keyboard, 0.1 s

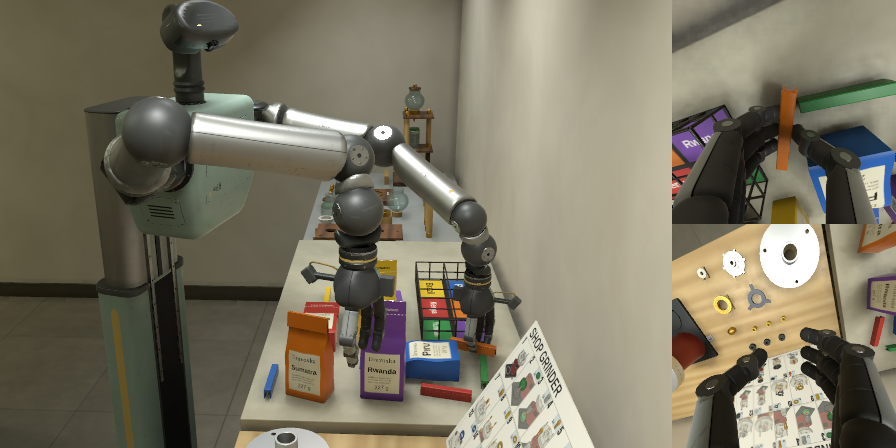R 29 557 1009, 0 100 0, 33 0 95, 38, tips 0 -29 145, 23 27 147, 0 27 147, -23 27 147. L 310 780 1432, 2 100 3, -46 4 -89, 8, tips 0 15 144, 23 -11 147, 0 -11 146, -23 -11 147. Base. Camera 821, 0 32 95, 100 1 0

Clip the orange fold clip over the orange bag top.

L> a16 r21 w4 x8 index 0 -1 -1 ring 0 -1 -1
